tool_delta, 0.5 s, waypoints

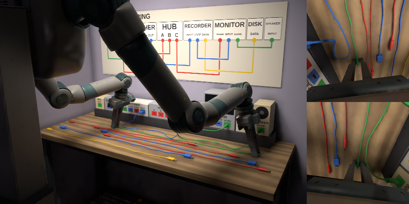R 403 501 1097, 23 96 -15, 54 0 84, 20. L -220 501 1496, -24 96 15, -54 0 -84, 20. Base. Camera 515, -1 24 97, 100 3 0

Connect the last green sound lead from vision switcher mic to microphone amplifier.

R501500501500500500480 L500500501500500500480 B500500500
